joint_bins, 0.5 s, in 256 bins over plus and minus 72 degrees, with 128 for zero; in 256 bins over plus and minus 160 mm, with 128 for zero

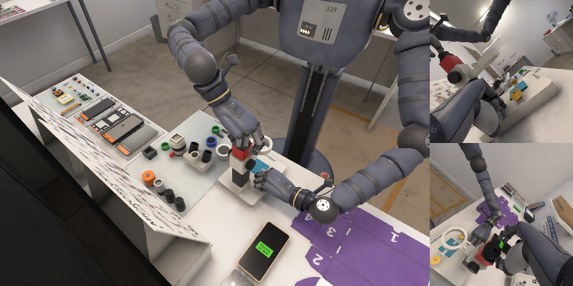R joints 77 22 -68 81 96 -73 -37, 566 8 251, 1 1 -100, -1 100 1, 36, tips 10 28 122, 24 79 126, 6 80 126, -10 41 65, -22 39 59. L joints 40 30 -60 64 135 -64 -109, 511 48 27, 0 -64 -77, 14 76 -64, 0, tips 21 -44 80, 17 -49 125, 6 -44 74, -10 -40 66, -22 -39 60. Torso joints 742. Base. Camera 942 230 754, -50 -42 -75, -59 80 -5

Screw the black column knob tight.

128 127 128 126 128 128 127 118 114 129 129 128 124 128 128 124 128 128 128 128 128 128 128 129 127 128 125 128 126 127 0 128 128 128 128 128 128 128 128 128 128 128 128 128 128 128 128 128 128 128
